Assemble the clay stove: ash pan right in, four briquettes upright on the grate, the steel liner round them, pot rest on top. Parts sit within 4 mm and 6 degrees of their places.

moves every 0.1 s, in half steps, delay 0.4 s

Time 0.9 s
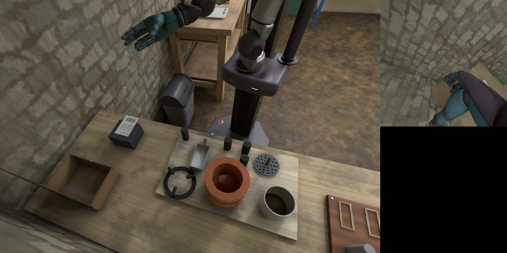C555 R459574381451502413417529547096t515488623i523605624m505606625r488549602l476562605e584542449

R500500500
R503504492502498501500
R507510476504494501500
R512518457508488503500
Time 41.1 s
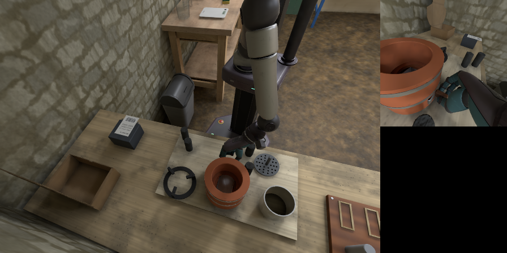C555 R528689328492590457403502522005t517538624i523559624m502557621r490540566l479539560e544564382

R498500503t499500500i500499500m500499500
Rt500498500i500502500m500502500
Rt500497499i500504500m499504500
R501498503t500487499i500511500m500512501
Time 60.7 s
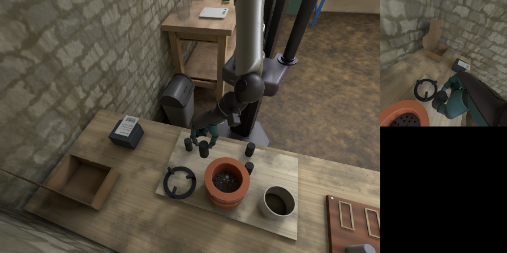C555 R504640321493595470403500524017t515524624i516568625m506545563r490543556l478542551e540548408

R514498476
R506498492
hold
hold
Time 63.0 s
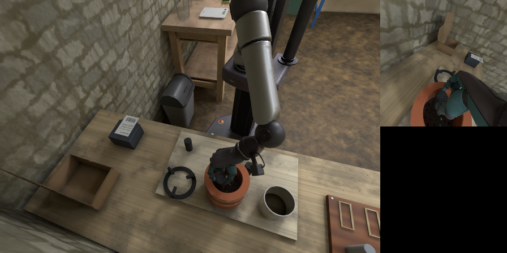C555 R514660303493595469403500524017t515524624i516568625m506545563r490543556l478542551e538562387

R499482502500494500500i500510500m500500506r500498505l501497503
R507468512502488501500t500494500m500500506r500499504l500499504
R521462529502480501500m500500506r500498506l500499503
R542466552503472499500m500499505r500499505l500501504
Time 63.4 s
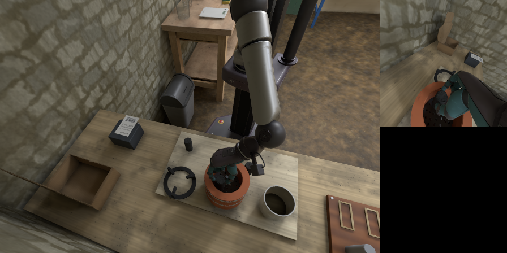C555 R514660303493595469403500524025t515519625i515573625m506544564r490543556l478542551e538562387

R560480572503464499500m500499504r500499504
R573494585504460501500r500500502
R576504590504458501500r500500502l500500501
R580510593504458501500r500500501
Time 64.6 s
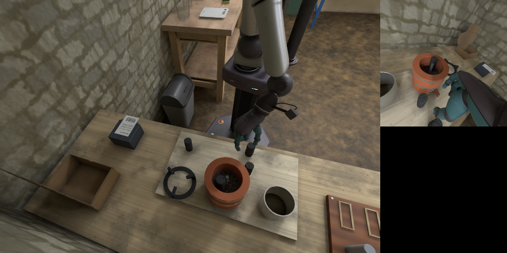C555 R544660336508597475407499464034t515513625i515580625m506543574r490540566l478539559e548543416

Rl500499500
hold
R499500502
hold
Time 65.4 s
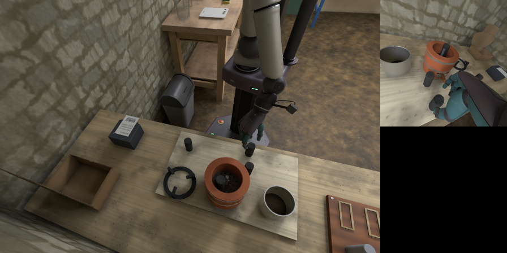C555 R550670342513597479415500448034t515513625i515580625m506543574r490540566l479539559e547545411

R502534504t500504500i500495500
R501522503t500504500i500495500
Rt500504500i500495500
Rt500505500i500495500
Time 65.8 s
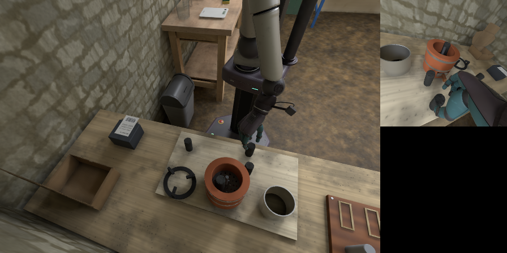C555 R550674343513597479415500448027t515518625i515575625m506543574r490540566l479539559e546547407

Rt500505500i500495500
Rt499502500i499498500
Rt500505499i500495499
Rt500510497i501490497m500500497r500500497l500501498
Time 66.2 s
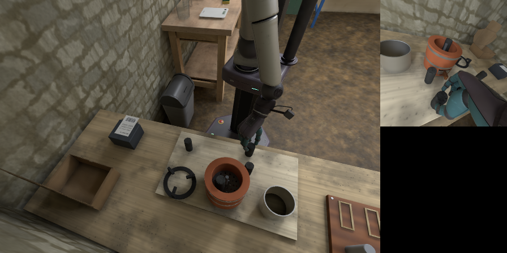C555 R550677343513597479415500448019t515522625i516570625m506543574r490540566l479539559e545549404

Rt501515496i502486496l501500497
Rm500500497r500500497l501501497
Rt501515497i502486497m500500497r500500497l501501498
Rm500500497r500500497l500500498
Rm500500497r500500497l500500498
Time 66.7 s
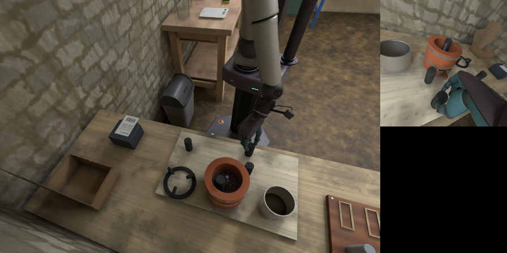C555 R550677343513597479415500448016t515524624i515568625m506543571r490540564l479539558e545549404

R498498503
Ri502485496m500500497r500501497l500501498
hold
hold
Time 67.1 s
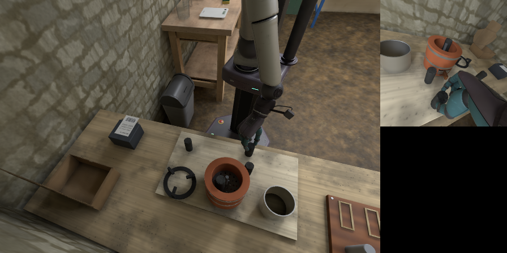C555 R550677343513597479415500448016t515525624i516568626m507543568r490540560l479540554e545549404

R499478504t502514497m500501498r499501498l500501498
R499456502
R497422498
R492400490i501486496m500501499r500502499
R482384476
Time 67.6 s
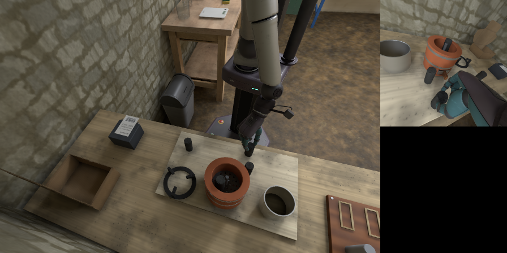C555 R550677343513597479415500448016t515525624i516568626m507543565r490541558l479541553e545549404

R474384460
R461394440500500500500
R450408425
R441428412
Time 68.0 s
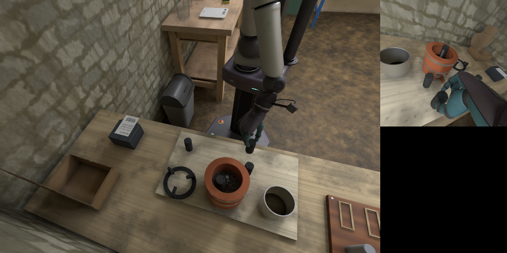C555 R549664341513597479415500448017t515524624i515567625m507545563r490543556l478542551e550542420

R435444403
R434458397
R431466395
R433474399
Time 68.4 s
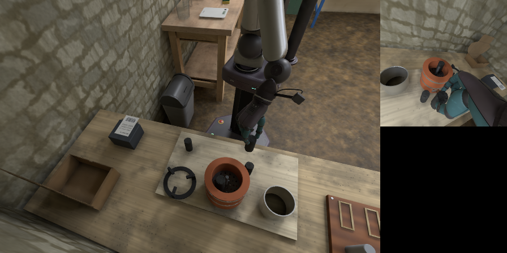C555 R542646331513597479414500448017t515524624i515567625m507545563r490543556l478542551e550541426

R436482409
R452494431
R468504454
R486506478
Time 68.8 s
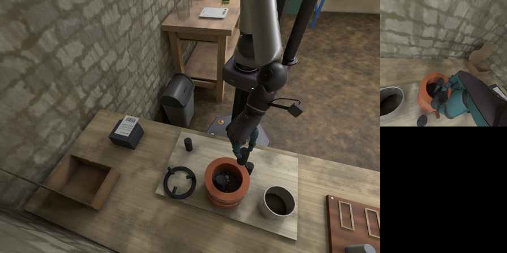C555 R531638312513597479415500448017t515524624i515567625m507545563r490543556l478542551e541545415

hold
hold
hold
hold
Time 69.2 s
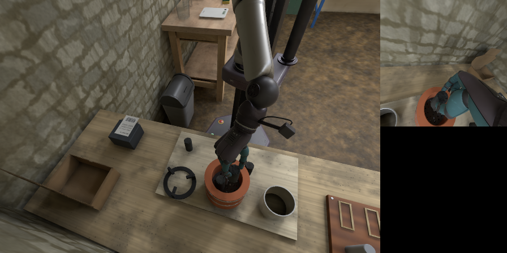C555 R523638300513597479415500448017t515524624i515567625m507545563r490543556l478542551e536550407

Rt500514497
R498510503
R499528502
R499552502
R501570503e504516466
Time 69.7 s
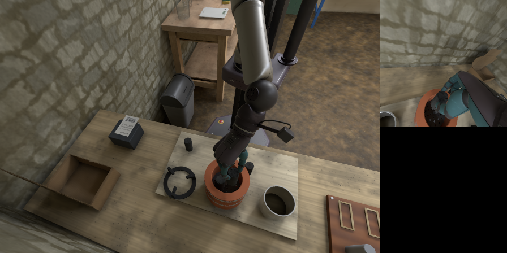C555 R523638299513597479415500448017t515524624i515567625m507545563r490543556l478542551e536550407

R499578504
R501578503
R501566503
R501548503
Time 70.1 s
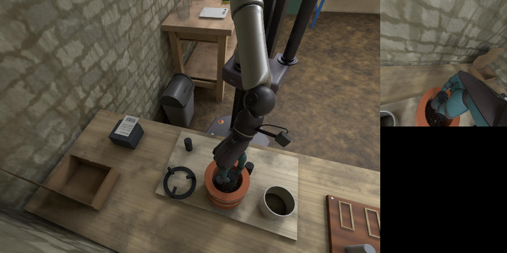C555 R522646299513597479415500448017t515524624i515567625m507545563r490543556l478542551e535552403

R499528504
hold
hold
hold
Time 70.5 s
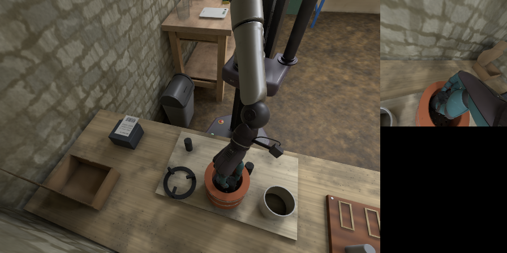C555 R523658299513597479415500448017t515524624i515567625m507545563r490543556l478542551e536555397

R501496503
R502494501
R503494499
R503498499
hold
R501502503
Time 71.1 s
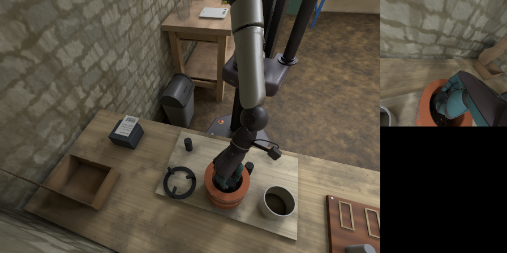C555 R523660299513597479414500448017t515524624i515567625m507545563r490543556l478542551e536556397

hold
hold
hold
R501500503t501511497i502489497
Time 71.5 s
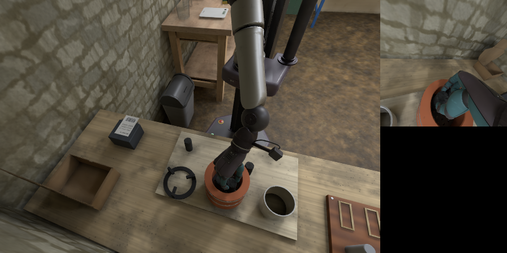C555 R523660299513597479414500448017t515524624i515567625m507545563r490543556l478542551e536556396

Rt500504499i500496499
Rt500499500i500501500
R499498502t500497500i500503500
R498488503500504500500t500495500i500505500
R497474505500508500500t500489500i500513500m500499505r500498504l500500503
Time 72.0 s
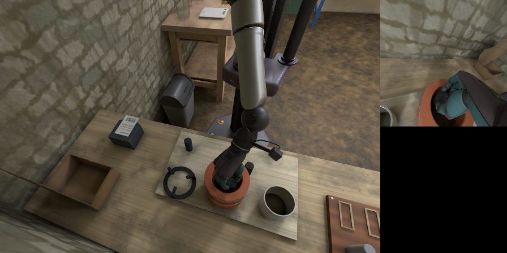C555 R523660299513597479415500448018t514524624i515567625m507545563r490543556l478542551e536556396

R489456519498514499500t500492500i500510500m500499506r500499503l500499503
R477448538497522501500m500500506r500498507l501498506
R458460566496528499500i500501500m500500506r500499504
R442480586497532501500t501500500m500499505r500500504l500500503
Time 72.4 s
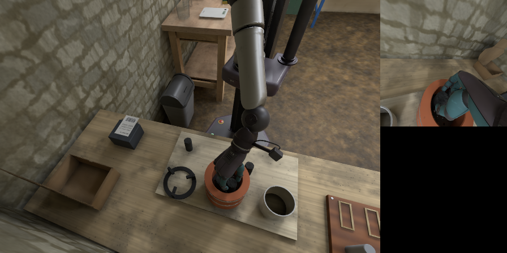C555 R523659299512597479414500450027t514518624i515575626m507545564r490543557l478542552e536555397

R430502600498534499500r500500502l500500502
R428512603497536498500m500500502r500500502
R428520603496536499500
R430524603496536499500r500499501l501500501
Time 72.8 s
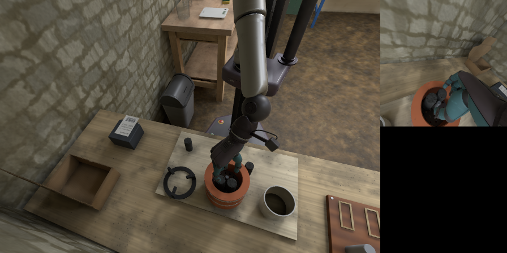C555 R517652308509596475407499463034t514513624i515581625m507544572r490541563l479540557e538550405

R430528603497536501500r500499501
R430530603497536501500
R432534601498536499500r500500501
R434538598498536499500
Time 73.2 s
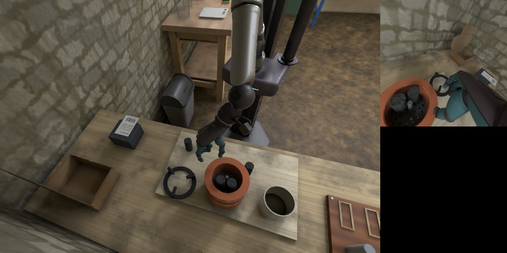C555 R504655325504596472401499484034t515513624i515580625m507544574r490541565l479539559e540547411

R438542591497534501500
R446548579497532501500e488510482
R462546556497524501500e488514475
R479540534498518499500
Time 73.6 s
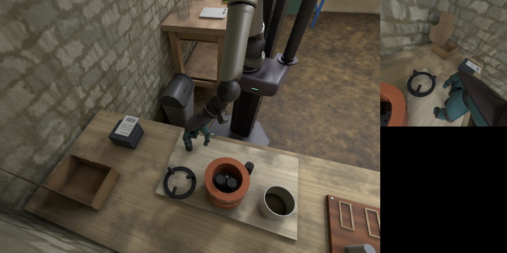C555 R492661342498595470400500506034t515513624i515580625m507544574r490540566l479540559e539546414

R493524514
hold
hold
hold
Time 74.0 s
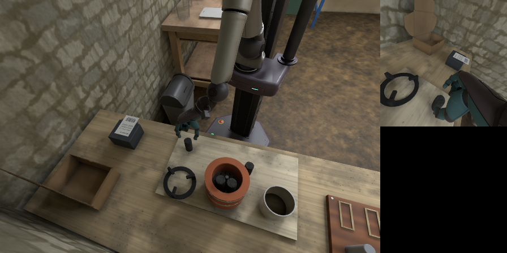C555 R484669353493595469402500522034t515513624i515580625m507544574r490540566l479540559e537548411

hold
hold
hold
R502500501
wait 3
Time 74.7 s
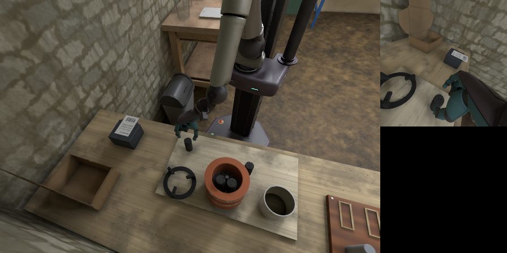C555 R484671354493595469403500524034t515513624i515580625m507544574r490540566l479540559e537549409

R501512503t500505500i500495500
R499528502
R501536503t500505500i500495500
R500534500t500504500i500495500
R501520503t500504500i500494500
R501510503t500504500i500494500
Rt500504500i500494500
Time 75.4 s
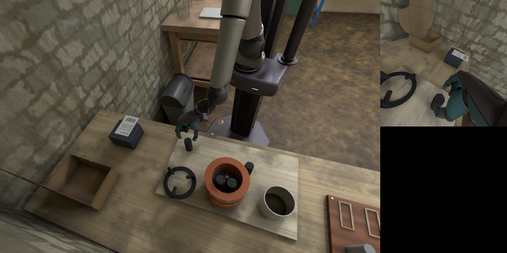C555 R484673354493595469403500524028t515517624i515576626m507544574r490540566l479540559e535551406

Rt500504500i500494500
Rt500501500i500499500
Rt500505499i501494499m500500499r500500499
Rt500511498i501489497m500500497r500500497l500500497
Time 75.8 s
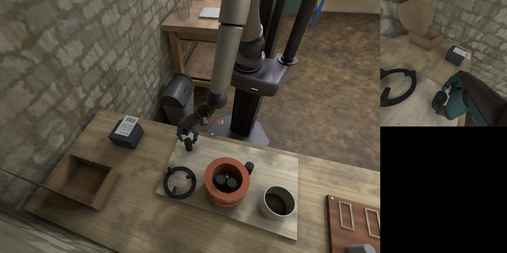C555 R484677354493595469403500524020t515522624i515570626m507544574r490540566l479540559e534552404

Rt501515497i502485496
Rm500500497r500500497
R501496503t501516496i502485496m500500497r500500497l501500498
R501480503m500500497l501501498
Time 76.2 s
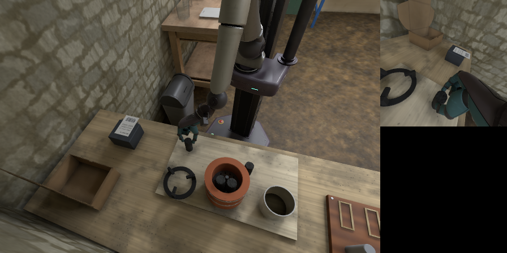C555 R484677354493595469403500524018t515523624i515567626m507544573r490540565l479540559e534552404

R503458499m500500497r500500497l501501498
R507430493m500500497r500500497l500500498
R517408482
R531398468m500500497r500501497l500500498
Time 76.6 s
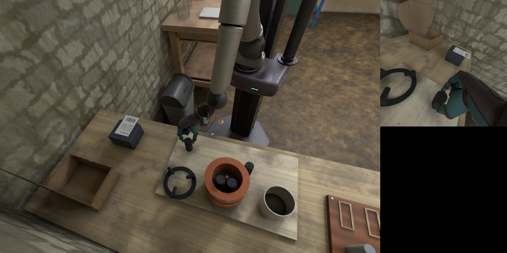C555 R484677354493595469403500524016t515524624i515567626m507544569r490540561l479540555e534552405

R546400454
R559410441m500500497l500501498
R566420431
R572432426m500501499r499501499l500501499
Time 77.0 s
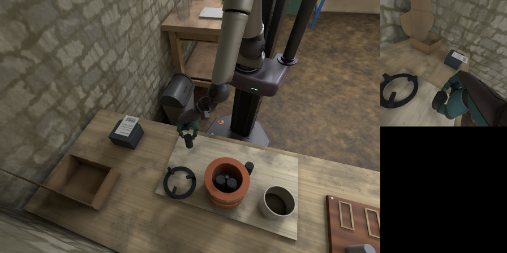C555 R487662351492595469403500524016t515524624i515567626m507544566r490540558l479540553e540546414

R576440421500500500500
R579448419
R581452417r500502499
R582456415
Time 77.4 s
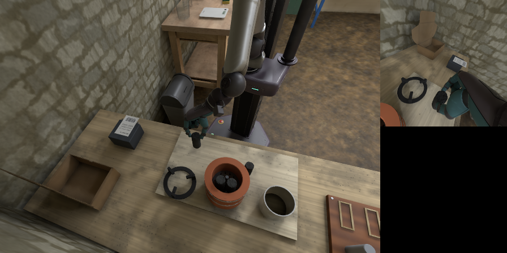C555 R497648339493595469403500524017t515524624i515567626m507544563r490541557l478541551e545544418

R582462415
R578472420
R571484427
R553502447
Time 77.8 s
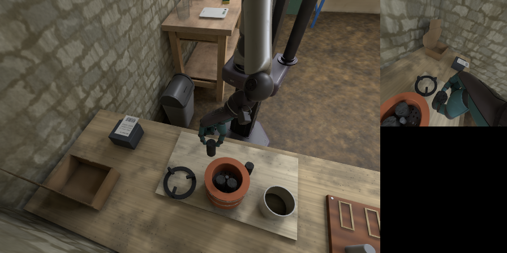C555 R511639324492595469403500524017t515524624i515567626m507545563r490543556l478542551e546546412

R531514468
R512516489
hold
hold
